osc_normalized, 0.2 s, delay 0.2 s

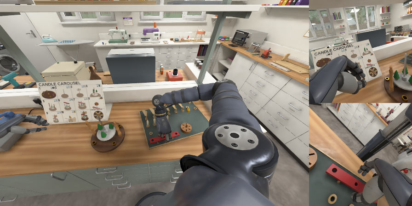R 322 -330 53, 0 0 -100, -91 41 0, 55, tips 15 11 125, 23 82 126, 6 81 125, -10 40 66, -22 40 59. L 685 152 212, -9 -62 -78, -69 60 -40, 5, tips 15 -37 125, 21 -57 126, 4 -57 126, -12 -57 122, -28 -60 109. Base. Head -41 43. Camera 112 -55 638, 55 -48 -68, -66 -75 0

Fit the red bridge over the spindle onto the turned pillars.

[0.006, 0.006, -0.049, 0.000, 0.000, 0.000, 0.05, 0.000, 0.038, 0.000, 0.000, -0.026, 0.000, 0.000, -0.032, 0.000, 0.000, 0.000, 0.000, 0.000, 0.000, 0.000, 0.000, 0.000, 0.000, 0.000, 0.000, 0.000, 0.89, 0.000, 0.000, 0.000, 0.000, 0.000, 0.000, 0.000, 0.000, 0.000, 0.000, 0.000, 0.000, 0.000, 0.000, 0.000, 0.000, 0.000, 0.000, 0.000, 0.000]
